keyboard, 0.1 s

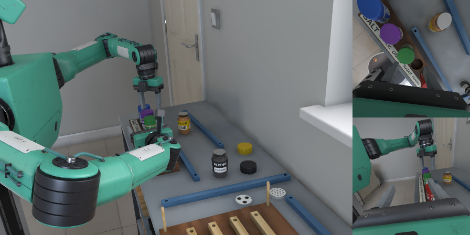R -140 438 1002, -35 1 94, 94 1 35, 84. L -141 478 1289, 1 100 0, 88 -1 -47, 64. Base. Camera 639, -3 38 92, 100 9 0

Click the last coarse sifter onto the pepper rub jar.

R> d1 s2 L> d1 s2 B 7 -21 -1.8
